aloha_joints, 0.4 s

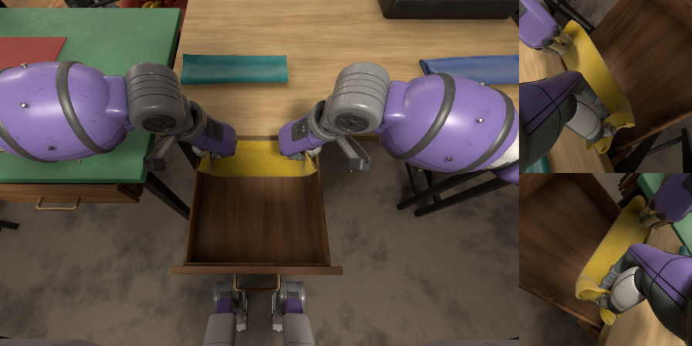R joints 74 46 -70 125 51 -77 -19, 396 -102 833, 22 -36 -90, 8 93 -35, 5, tips 15 35 125, 21 54 126, 3 54 125, -12 48 122. L joints 86 49 -85 125 54 -69 -14, 395 112 832, 22 37 -90, -9 93 36, 5, tips 15 -32 125, 17 -52 126, 5 -52 127, -12 -47 122. Torso joints 427. Base. Head 0 66. Camera 147 0 1285, 41 0 -91, 0 -100 0
[1.501, 0.855, -1.477, 2.183, 0.944, -1.201, -0.243, 0.06, 0.015, -0.032, 0.125, 0.017, -0.052, 0.126, 0.005, -0.052, 0.127, -0.012, -0.047, 0.122, 1.289, 0.795, -1.229, 2.176, 0.897, -1.336, -0.334, 0.05, 0.015, 0.035, 0.125, 0.021, 0.054, 0.126, 0.003, 0.054, 0.125, -0.012, 0.048, 0.122, 0.427, 0.000, 0.000, 0.000, 0.001, 1.151]

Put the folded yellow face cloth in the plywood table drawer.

[1.483, 0.842, -1.489, 2.166, 0.909, -1.197, -0.235, 0.00, 0.018, -0.057, 0.116, 0.019, -0.036, 0.119, 0.004, -0.043, 0.122, -0.013, -0.047, 0.121, 1.271, 0.786, -1.246, 2.159, 0.858, -1.323, -0.336, 0.00, 0.017, 0.059, 0.115, 0.020, 0.041, 0.120, 0.005, 0.047, 0.122, -0.013, 0.047, 0.122, 0.427, 0.000, 0.000, 0.000, 0.001, 1.150]
